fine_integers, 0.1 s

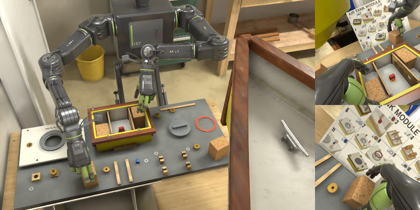R 663 -354 97, 0 0 -100, 99 13 0, 87, tips 15 -4 124, 24 98 126, 6 97 125, -10 41 66, -21 39 59. L 409 -105 155, 1 -31 -95, -100 -1 0, 78, tips 15 0 125, 24 -93 126, 7 -93 125, -10 -40 66, -21 -39 60. Base. Camera 1369 -256 1095, -69 17 -70, 23 97 1
66336,-35378,9656,-20682,-23632,-80,8671,1520,-433,12449,2394,9753,12558,600,9723,12509,-984,4052,6630,-2142,3939,5940,40938,-10527,15513,20674,-20432,3268,7782,1509,-25,12454,2400,-9294,12570,674,-9320,12524,-963,-3986,6594,-2148,-3886,5955,0,0,0

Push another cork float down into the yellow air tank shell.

66330,-35292,9365,-20683,-23649,-75,8675,1526,-424,12452,2391,9793,12551,598,9741,12509,-985,4053,6632,-2080,3945,5881,40943,-10506,15515,20673,-20432,3271,7790,1512,-32,12453,2399,-9291,12563,669,-9287,12528,-967,-3980,6586,-2110,-3935,5919,-4,0,-1
